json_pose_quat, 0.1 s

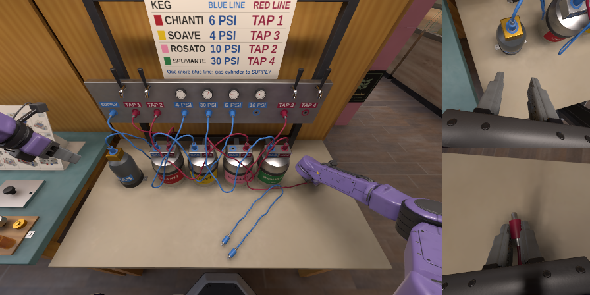R 571 -465 20, 22 -59 -78, -94 -35 0, 17. L 456 478 329, 31 -15 -94, -42 -91 1, 38. Base. Head 1 48. Camera 129 1 738, 67 1 -74, 1 -100 0
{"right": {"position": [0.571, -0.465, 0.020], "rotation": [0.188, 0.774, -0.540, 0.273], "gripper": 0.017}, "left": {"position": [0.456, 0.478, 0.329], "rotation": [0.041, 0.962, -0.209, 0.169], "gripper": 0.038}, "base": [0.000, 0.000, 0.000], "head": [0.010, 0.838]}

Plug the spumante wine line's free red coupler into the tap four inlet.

{"right": {"position": [0.567, -0.464, 0.031], "rotation": [0.182, 0.777, -0.536, 0.276], "gripper": 0.000}, "left": {"position": [0.457, 0.477, 0.329]}}
